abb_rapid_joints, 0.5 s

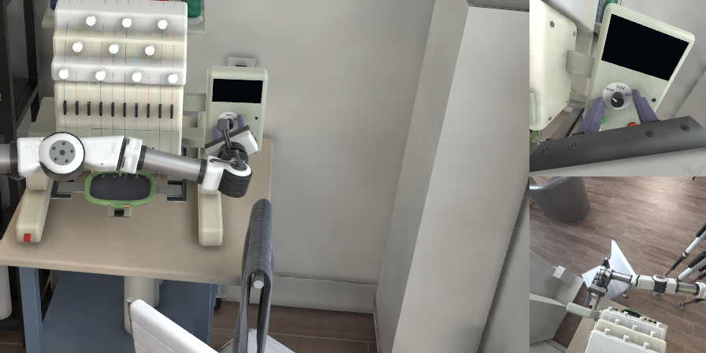R joints 71 95 137 23 134 94 49, 603 -678 1073, 99 12 1, 10 -86 50, 50. Torso joints 630. Camera -1186 -738 2100, 84 -2 -54, 4 -100 8
MoveAbsJ [70.8,95.1,136.6,22.8,134.2,93.6,48.5], vmax, fine, tool0;
g_MoveTo 49.8;
Set_torso [629.9];

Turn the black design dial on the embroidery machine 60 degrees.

MoveAbsJ [71.2,94.5,136.7,21.2,134.4,92.9,49.1], vmax, fine, tool0;
g_MoveTo 0.0;
